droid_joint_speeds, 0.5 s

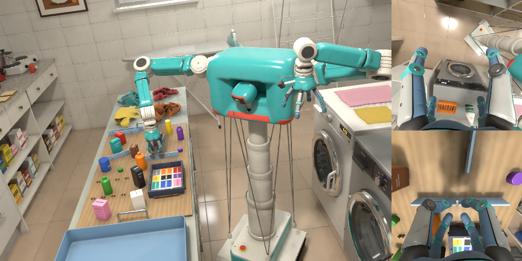R joints 44 89 -75 118 -104 58 144, 325 -436 68, 1 0 -100, 19 98 0, 27, tips 0 -20 123, 20 0 123, 0 20 123, -20 0 123. L joints 88 87 -52 121 -60 106 -30, 327 323 422, 0 0 -100, 0 -100 0, 126, tips 0 73 123, 73 0 123, 0 -73 123, -73 0 123. Torso joints 568. Base. Camera 1483 644 996, -72 -50 -47, -51 85 -12

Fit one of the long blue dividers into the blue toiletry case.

[-0.07, -0.10, -0.03, -0.09, -0.10, -0.06, 0.01, 0.93, 0.000, 0.018, 0.000, -0.017, 0.000, -0.001, 0.000, -0.020, -0.001, 0.020, 0.000, -0.001, 0.00, 0.00, 0.00, 0.00, 0.00, 0.00, 0.00, 0.00, 0.000, 0.000, 0.000, 0.000, 0.000, 0.000, 0.000, 0.000, 0.000, 0.000, 0.000, 0.000, 0.000, 0.000, 0.000, 0.000]
